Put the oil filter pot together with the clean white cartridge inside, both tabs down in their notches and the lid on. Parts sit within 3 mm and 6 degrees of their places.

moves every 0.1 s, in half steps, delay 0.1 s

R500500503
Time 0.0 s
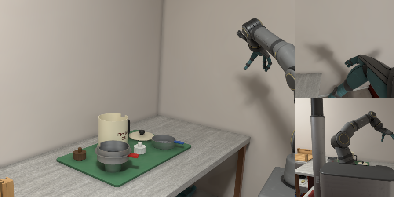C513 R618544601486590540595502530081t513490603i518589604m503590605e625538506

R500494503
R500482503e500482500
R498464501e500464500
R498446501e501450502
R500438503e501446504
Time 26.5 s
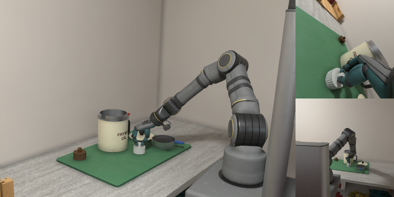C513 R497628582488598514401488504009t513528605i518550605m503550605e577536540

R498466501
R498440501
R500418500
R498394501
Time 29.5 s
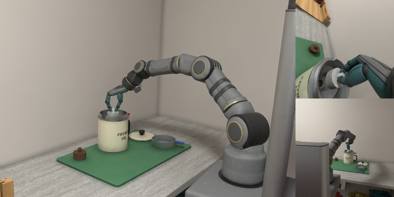C513 R467596595491599514401491503009t513528605i518550606m503550606e553540537

R500568500
R500552500
R500536500
R500528500
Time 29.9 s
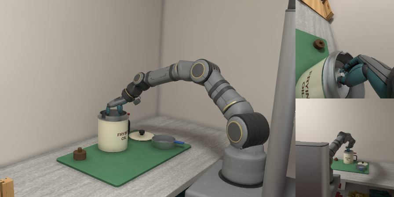C513 R467607595492599514400491504009t513528605i518550606m503550606e553543539

R502516499
R500508500
hold
R500502500
hold
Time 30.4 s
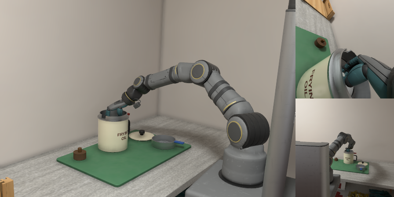C513 R467610595491599514400491504009t513529605i518550605m503550606e553544540

Rt500510497i499495498m501496498
Rt500511497i499494498m501495498
Rt500511496
Ri499494498
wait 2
R500498500t500506499i500497499m500498499
Rt501500500i501500500m500499500
R500496500t500499500i500501500m500501500
Rt500499500i500502500m500502500
R500494500t500498500i500502500m500503500
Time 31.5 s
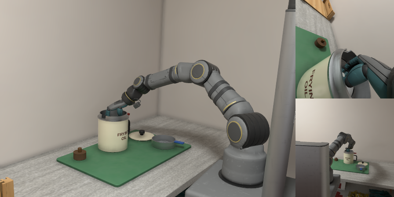C513 R467610595492599514400491504011t513527605i518551606m503550606e553544540

R500488500t500498500i500503500m500503500
R500474500t500494500i500506500m500507500
R501458502t500495500i500505500m500506499
R506434501m500504499
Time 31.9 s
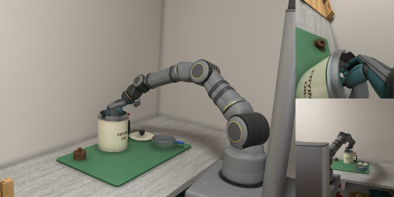C513 R467608595492599514400491504018t513524605i518555605m503555606e553544539

R517420502497502500500t500499500m500500499
R552424506490506497500t500494500i500505500m500505500
R590442510482512496500t500489500i500511500m500511500
R618470511476516495500t500484500i500515500m500515500
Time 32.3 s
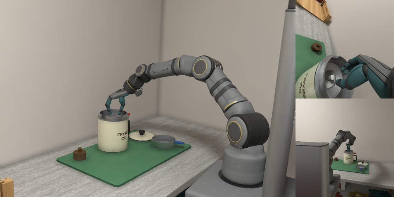C513 R470596595492599513400491505027t513520605i518559606m503559605e555539537

R628494511474518495500t500486500i500514500m500513500
R628516511472518496500m500508500
R627532512470520497500
R625546513470520497500
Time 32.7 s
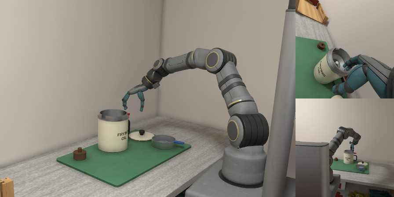C513 R491593596495600499401495516059t513504605i518575606m503575605e566532535

R622556513469522498500
R617564512470522500500
R614570512470522500500
R611576511471520502500
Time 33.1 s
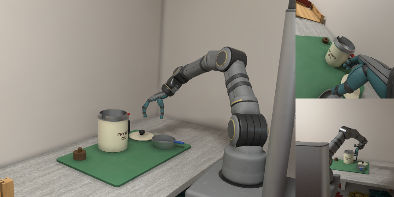C513 R513602598494598481404500529061t513502605i518577606m503576605e575531536

R608580511471520502500
R597576509477518502500
R583568507480516503500
R564554505486512501500
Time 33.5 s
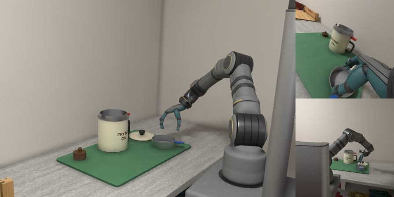C513 R532616600490593466409505540062t513502605i518577606m503576605e583536541

R545540503490508500500
R524522502
hold
R501502502
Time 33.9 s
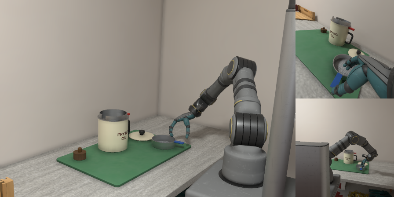C513 R541624600487591460411507545062t513502605i518577606m503576605e587540544

R500500500500500500500
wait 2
Rt500499500i499502500m500496499
Rt500495500i498506500m500481492
R498500501t500490499i496510499m501465475
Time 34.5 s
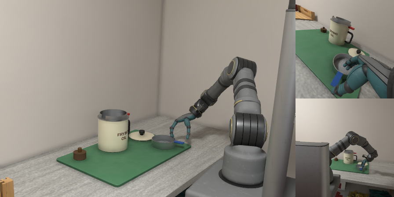C513 R541624600487591460411507545062t513502605i518577606m503575605e587540544

Rt500489498i496510498m502468463
hold
Rt500496499
Rm500498494
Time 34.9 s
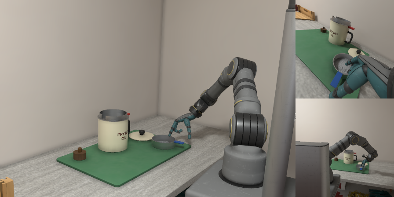C513 R541624600487591460411507545059t512491603i513588604m505538570e587541544

Rm500499495
hold
hold
hold
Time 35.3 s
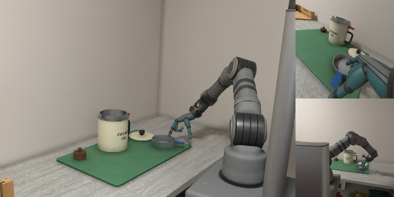C513 R541624600487591460411507545061t512489603i513589604m505536563e587541544

R499504496t500508502i499493502
R497510490t500510502i499491502
R497516490t500509501i500492501
R497520492t500508500i500493500
R498524497t500509500i500491500
